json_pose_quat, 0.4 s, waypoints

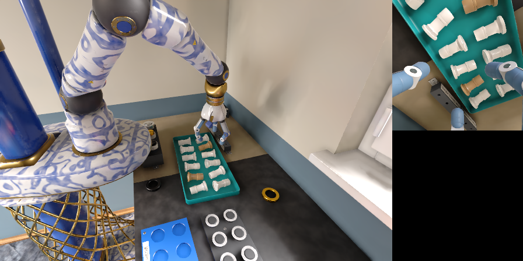R 467 24 934, -2 10 -100, -61 78 9, 76, tips 0 -46 146, 40 23 146, -40 23 146. Base. Camera 330 -597 1354, 10 84 -53, 99 -13 -3
{"arm": {"position": [0.467, 0.024, 0.934], "rotation": [0.006, -0.325, 0.944, 0.049], "gripper": 0.076, "thumb": [0.000, -0.046, 0.146], "index": [0.040, 0.023, 0.146], "middle": [-0.040, 0.023, 0.146]}, "base": [0.000, 0.000, 0.000]}

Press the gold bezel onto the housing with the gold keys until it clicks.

{"arm": {"position": [0.568, -0.088, 0.934], "rotation": [0.002, -0.199, 0.980, 0.016], "gripper": 0.077}}
